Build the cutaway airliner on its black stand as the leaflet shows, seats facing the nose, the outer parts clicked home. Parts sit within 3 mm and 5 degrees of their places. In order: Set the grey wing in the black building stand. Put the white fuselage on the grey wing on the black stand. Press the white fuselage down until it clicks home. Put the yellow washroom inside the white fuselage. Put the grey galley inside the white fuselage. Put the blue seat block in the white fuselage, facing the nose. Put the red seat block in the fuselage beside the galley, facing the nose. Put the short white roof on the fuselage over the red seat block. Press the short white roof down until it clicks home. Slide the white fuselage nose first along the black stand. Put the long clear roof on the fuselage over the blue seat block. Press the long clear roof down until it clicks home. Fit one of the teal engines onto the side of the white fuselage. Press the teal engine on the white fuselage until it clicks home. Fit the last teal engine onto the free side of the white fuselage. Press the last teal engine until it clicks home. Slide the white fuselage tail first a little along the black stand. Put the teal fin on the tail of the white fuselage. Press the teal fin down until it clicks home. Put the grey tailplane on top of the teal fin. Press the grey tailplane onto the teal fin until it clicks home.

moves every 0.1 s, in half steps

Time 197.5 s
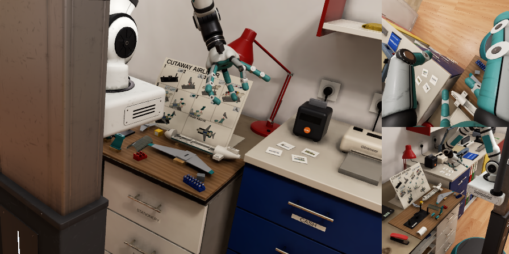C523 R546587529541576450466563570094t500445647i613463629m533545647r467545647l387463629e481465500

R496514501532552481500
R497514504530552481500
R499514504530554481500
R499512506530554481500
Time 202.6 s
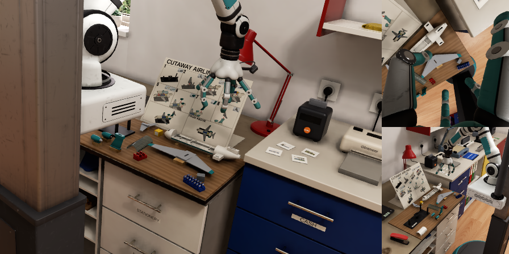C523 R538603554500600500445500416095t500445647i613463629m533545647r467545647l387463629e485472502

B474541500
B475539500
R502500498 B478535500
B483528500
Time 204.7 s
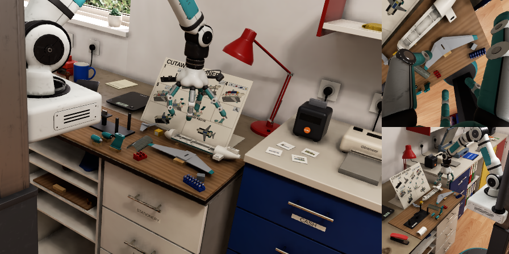C523 R515615556500600500445500416095t500445647i613463629m533545647r467545647l387463629e460483505

R500534498e498538500
R500536498e500540500
R500538498e500540500
R498538498e500540500
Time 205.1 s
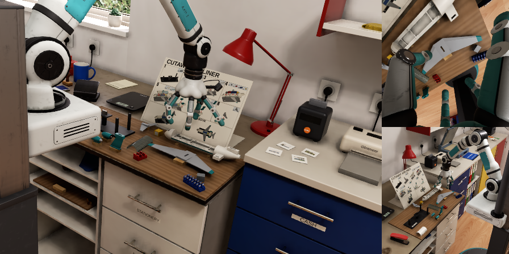C523 R515624556500600500445500416095t500445647i613463629m533545647r467545647l387463629e460492505

R498538498e500540500
R500538498e500542500
R500540498e500542500
R500540498e500542500
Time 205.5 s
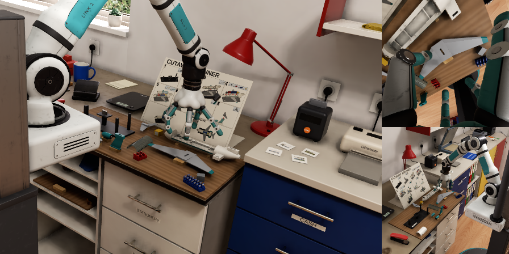C523 R515633556500600500445500416095t500445647i613463629m533545647r467545647l387463629e460501505

R498534498e498540498
R498522498e495532495
R500508498
R500500498
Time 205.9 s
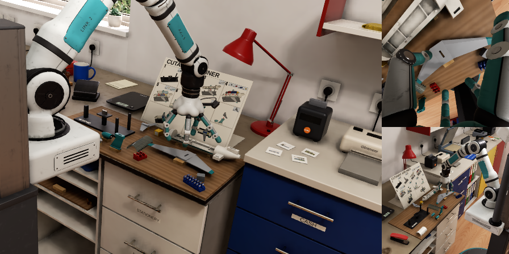C523 R515638556500600500445500416095t500445647i613463629m533545647r467545647l387463629e459507505

hold
hold
hold
R500516498500502500500t500499500m501501500r499501500
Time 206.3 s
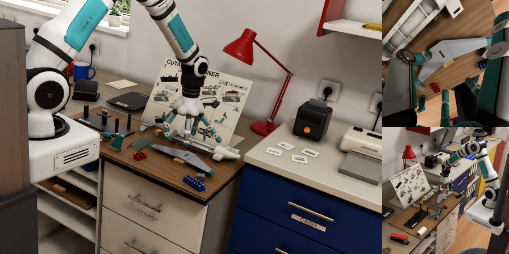C523 R515638556500600500445500416095t500445647i613463629m533545647r467545647l387463629e460507505

R502530498500504500500t500495500m503504500r497504500
R502536498500504500500t500492500m505507500r495507500
R503534496502504500500t500489500m506509500r494509500
R503536496502506500500m505507500r495507500
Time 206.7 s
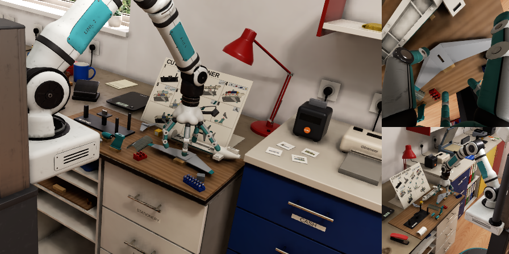C523 R516646556499600500443500418112t500436647i613463629m538552647r462552647l387463629e463510507

R502536498
R500538498500502498500
R500536498
R500530498500500500500t500499500
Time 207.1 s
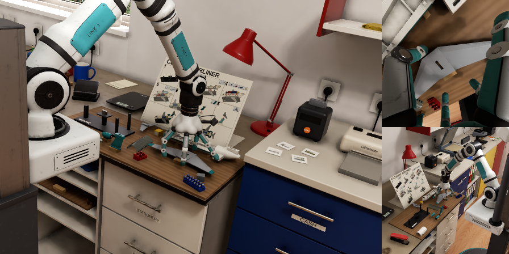C523 R516655556500600500441500419119t500433647i613463629m540555647r460554647l387463629e466515510

R500522498
R500514498
R498506500
R498502500
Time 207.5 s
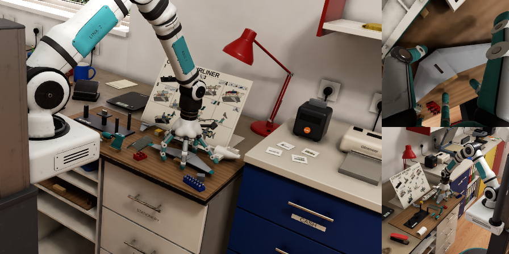C523 R516658556500600500441500419119t500432647i613463629m540555647r460555647l387463629e468517512

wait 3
Rt500504500m498498500r502498500
Rt500507500m496495500r504495500
Rt500510500m494492500r506492500
Rt500509500m493491500r507491500
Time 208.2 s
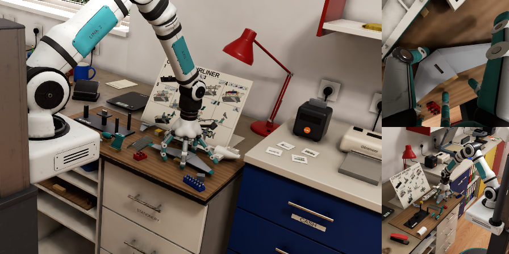C523 R516658556500600500441500419108t500438647i613463629m536551647r463551647l387463629e468517512

Rt500507500m493490500r507490500
Rt500505500m493490500r507490500
Rt500505500m493490500r507490500
Rt500507500m493490500r507490500
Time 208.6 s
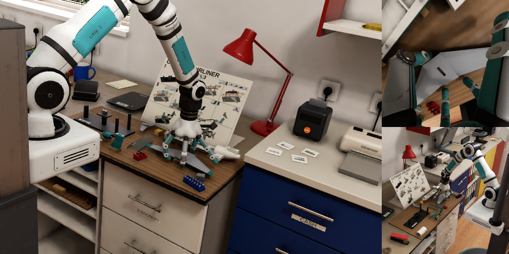C523 R516658556500600500441500419085t500446647i613463629m528539647r472539647l387463629e468517512

Rt500509500m493490500r507490500
Rt500511500m493490500r507490500
Rt500512500m497495500r503495500
R500498498t500510497i499500501m496493497r505493497l501500501
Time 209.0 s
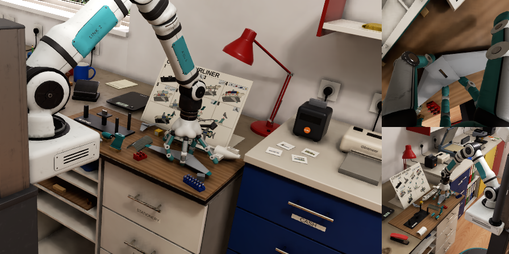C523 R516658556500600500441500419067t500454648i613463629m522532648r477532648l387463629e468517512

Rt500529488i495502504m486479489r515478489l505502504
Rt500544475i494502505m477467477r523466477l506502505
R500496498t500547470i494502505m476463474r524463474l506502505
R500492498t500548470i494502505m479462474r521463475l506502505
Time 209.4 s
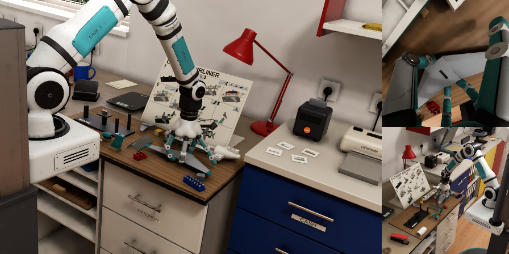C523 R516658556500600500441500419058t500456646i608465633m513531644r486531645l392465633e468517512

R500484498i494502505m487462478r514462478l506502505
R500478498i494502504m490462479r510462479l506502504
R500472498i494502504m492462479r509462479l506502504
R500466500i494502504m492463480r508463480l506502504
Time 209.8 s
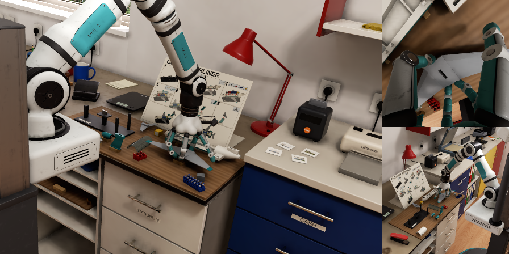C523 R516654556500600500441500419056t500454646i601467638m512529644r488529644l399467638e466514510

R498464498t500550470i493502504m493463480r507464480l507502504
R498466498i493502504m494464481r506464481l507502504
R498478498i493502504m495464481r505464481l507502504
R500490500i494502503m496464481r504465481l506502503
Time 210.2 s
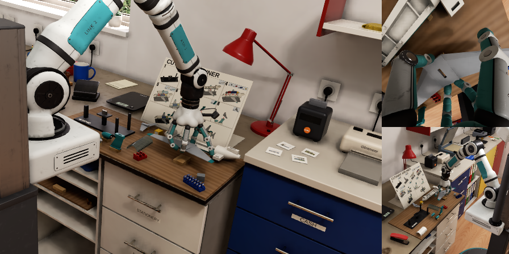C523 R516647556500600500441500419055t500452646i593470643m512527644r487527644l407470643e464511508

hold
Rt500552469m498464482r503465482
Rm499464482r502465482
R496488499500498500500m500464482r501465482
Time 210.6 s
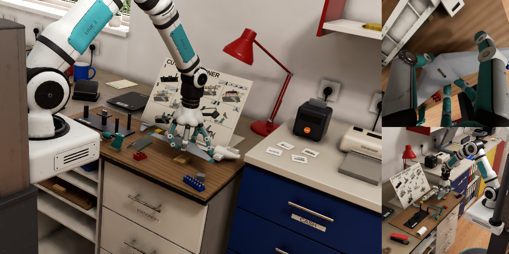C523 R516647556500600500441500419055t500451646i589471645m513525644r487526644l411471645e464511508

R493470503500494500500m500465482r500465483
R480456513503486496500m501465483r498466483
R457452527507478493500
R441460536512470488500m503465483r497466484
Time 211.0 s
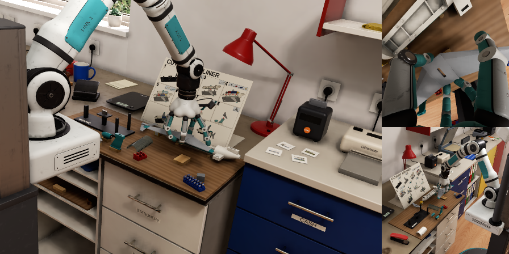C523 R511639560502600503450503414055t500450646i589471645m514524644r486524644l411471645e457506505

R434472541517464483500r496466484
R434482541520462479500
R436488540522462479500
R434492543520458481500
